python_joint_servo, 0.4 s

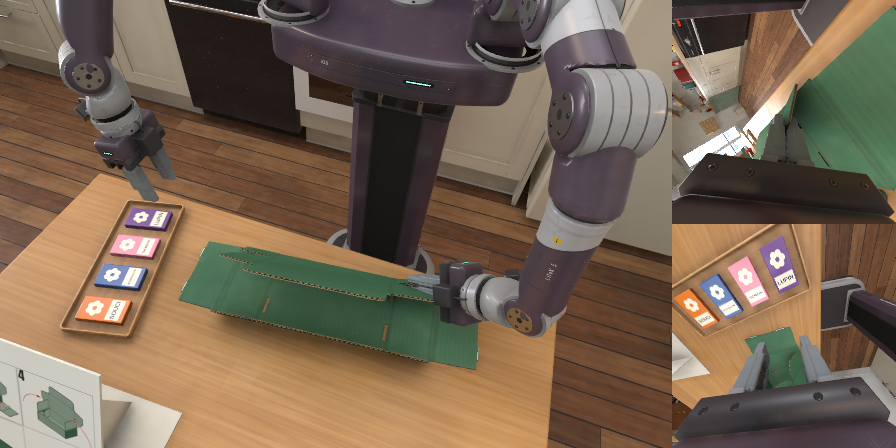R joints 26 31 33 94 19 28 -133, 397 -312 162, -1 18 -98, -100 0 1, 44. L joints 19 76 14 80 -138 -58 68, 359 160 47, -32 -71 -63, 68 29 -68, 6. Torso joints 865. Base. Camera 813 163 741, -59 -21 -78, -35 94 1
right.servo_j([0.450, 0.543, 0.578, 1.639, 0.335, 0.489, -2.327])
right.gripper.move(0.044)
left.servo_j([0.337, 1.328, 0.247, 1.403, -2.417, -1.007, 1.193])
left.gripper.move(0.006)
torso.move(0.865)
base.move(0.000, 0.000, 0.000)

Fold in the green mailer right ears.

right.servo_j([0.450, 0.542, 0.579, 1.640, 0.336, 0.488, -2.327])
left.servo_j([0.442, 1.124, 0.479, 1.580, -2.105, -0.819, 0.228])
left.gripper.move(0.001)
